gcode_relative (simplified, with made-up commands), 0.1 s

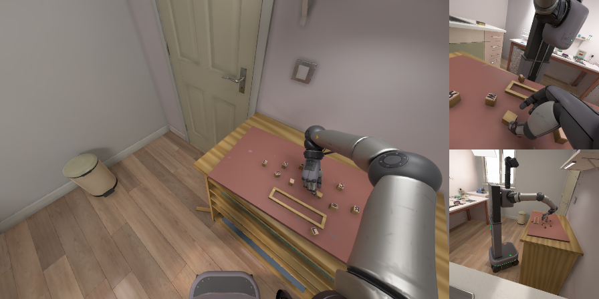R 408 -341 902, -36 -39 -85, -74 67 0, 17, tips 13 19 105, 13 59 105, 6 37 62, -8 34 55. Base. Head 0 48. Camera 130 -2 1432, 67 0 -74, 0 -100 0

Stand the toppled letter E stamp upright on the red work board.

G91 G1 X-1.1 Y-1.3 Z-4.4 A0.0 B0.0 C0.0 S12.5
M100 (thumb) 0.0 1.2 0.0
M100 (index) 0.0 -1.3 0.1
